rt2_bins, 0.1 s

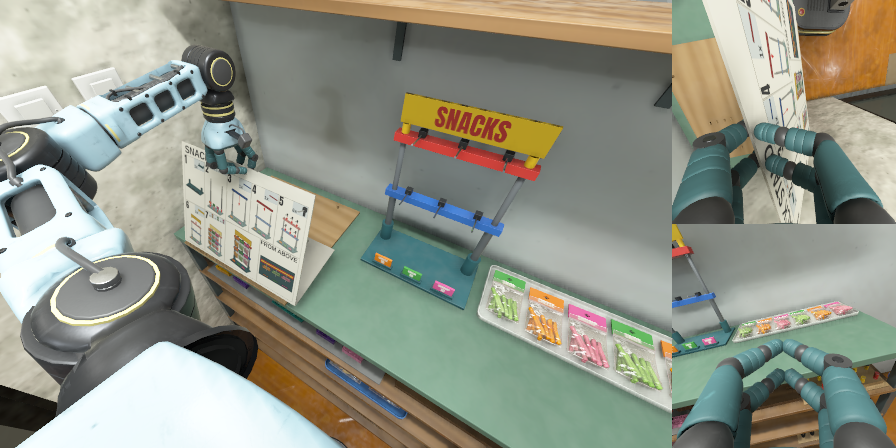R 285 -266 155, 97 9 -21, 6 -98 -19, 0, tips 19 -7 130, 19 6 130, -19 7 130, -19 -6 130. L 339 582 283, -9 -1 -100, -100 1 9, 0, tips 19 -19 112, 19 -30 133, -19 -22 133, -19 -11 114. Base. Head 42 46. Camera 110 54 663, 52 47 -72, 67 -74 0

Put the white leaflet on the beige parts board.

0 128 128 128 128 128 128 255 128 128 128 128 128 128 128 128 128 128 128 128 128 128 128 128 128 128 204 128 131 131 128 127 128 128 127 128 128 130 129 128 128 128 128 128
